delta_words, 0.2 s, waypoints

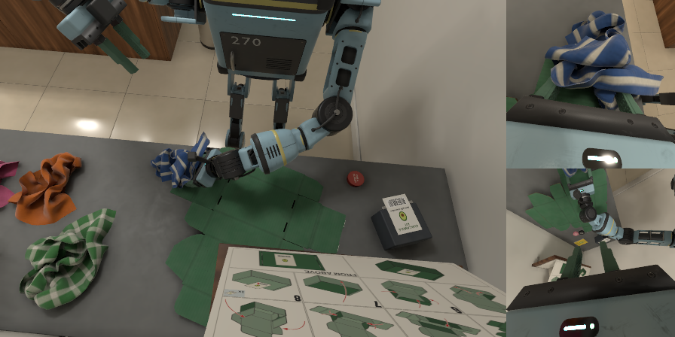R -218 424 445, 55 81 -21, 37 -1 93, 34. L -169 870 416, -62 75 24, 37 0 93, 87. Base. Camera 896, 3 90 44, 100 -3 0

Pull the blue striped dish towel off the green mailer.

R left 4 down 54 tipaway 1 tipleft 1 open 40 L down 1 B500500500
